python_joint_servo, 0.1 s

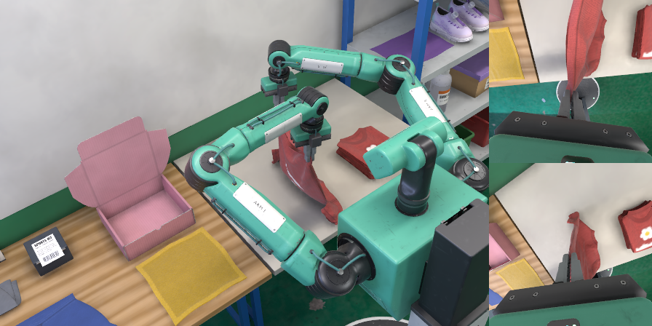R joints 110 17 -91 67 -75 98 -112, 688 -65 1110, 4 4 -100, -28 -96 -5, 4. L joints 124 21 -93 110 121 -90 70, 433 13 1109, 2 4 -100, -29 -96 -4, 3. Torso joints 549. Base. Camera -503 780 2243, 63 -36 -69, -57 -82 -9
right.servo_j([1.914, 0.290, -1.581, 1.166, -1.304, 1.719, -1.952])
right.gripper.move(0.004)
left.servo_j([2.159, 0.366, -1.627, 1.912, 2.111, -1.576, 1.227])
left.gripper.move(0.003)
torso.move(0.549)
base.move(0.000, 0.000, 0.000)

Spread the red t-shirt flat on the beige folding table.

right.servo_j([1.955, 0.363, -1.571, 1.215, -1.262, 1.710, -1.875])
right.gripper.move(0.000)
left.servo_j([2.198, 0.334, -1.602, 1.868, 2.129, -1.661, 1.140])
left.gripper.move(0.001)
